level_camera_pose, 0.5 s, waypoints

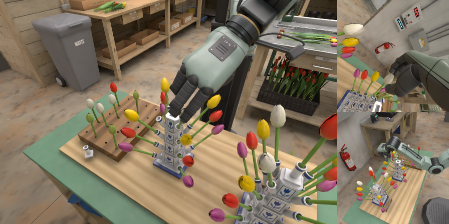R 43 261 317, -36 91 19, -63 -8 -77, 41, tips 19 26 149, 31 86 150, 8 86 150, -13 48 80. Camera 1431, -1 66 76, 100 2 0
R511565329464591519437492423041t500500500i500500500m500500500r500500500

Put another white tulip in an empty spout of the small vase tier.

R504561332464593513438487423042t500499500m500501500
